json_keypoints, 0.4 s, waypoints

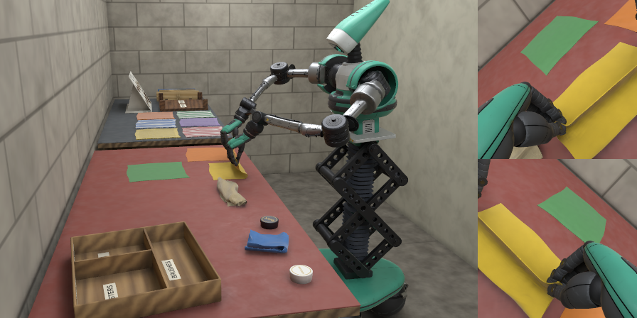R 557 -128 75, -3 10 -99, 97 25 0, 0, tips 15 43 125, 22 53 126, 3 49 126, -13 47 122, -28 48 109. L 562 79 74, -3 -9 -100, -97 23 1, 0, tips 14 -46 125, 20 -57 127, 3 -49 127, -13 -47 122, -28 -49 109. Base. Camera 864 1977 641, -16 -95 -28, -99 16 0
{"right": {"points": [560.4, -140.4, 194.7, 547.2, -130.9, 75.4, 566.6, -126.0, 75.3], "thumb": [15.5, 42.9, 124.5], "index": [22.0, 52.9, 126.1], "middle": [3.4, 49.1, 126.2], "ring": [-12.9, 47.5, 121.7], "little": [-27.7, 48.5, 109.4]}, "left": {"points": [566.2, 90.2, 193.5, 552.5, 81.5, 74.1, 572.0, 76.8, 73.9], "thumb": [14.5, -46.0, 124.6], "index": [19.8, -56.7, 126.8], "middle": [3.4, -49.1, 126.7], "ring": [-12.7, -46.7, 121.9], "little": [-28.0, -49.0, 109.4]}, "base": [0.0, 0.0, 0.000]}

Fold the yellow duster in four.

{"right": {"points": [604.6, -137.3, 174.0, 573.0, -131.1, 58.0, 592.1, -126.4, 54.7], "thumb": [18.1, 68.5, 111.7], "index": [19.6, 36.4, 118.8], "middle": [4.4, 40.3, 120.7], "little": [-27.6, 48.5, 109.4]}, "left": {"points": [611.3, 87.3, 172.2, 579.6, 81.4, 56.1, 598.8, 76.9, 52.8], "thumb": [18.2, -73.4, 111.7], "index": [19.5, -38.2, 119.4], "middle": [4.3, -40.3, 121.1]}, "base": [0.0, 0.2, 0.000]}
